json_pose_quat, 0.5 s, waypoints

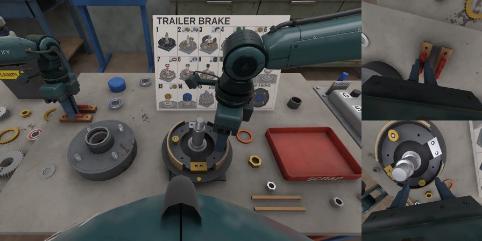R 370 -100 104, 0 -1 -100, 97 -26 0, 65. L 512 357 31, -19 -1 -98, 98 0 -19, 12. Base. Camera 108 0 452, 66 0 -75, 0 -100 0
{"right": {"position": [0.370, -0.100, 0.104], "rotation": [0.003, 0.794, 0.608, -0.002], "gripper": 0.065}, "left": {"position": [0.512, 0.357, 0.031], "rotation": [0.065, -0.702, -0.705, 0.073], "gripper": 0.012}, "base": [0.000, 0.000, 0.000]}

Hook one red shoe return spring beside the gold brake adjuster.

{"right": {"position": [0.371, -0.114, 0.111], "rotation": [0.003, 0.802, 0.598, -0.002]}, "left": {"position": [0.511, 0.357, 0.049], "rotation": [0.066, -0.709, -0.699, 0.073], "gripper": 0.008}}
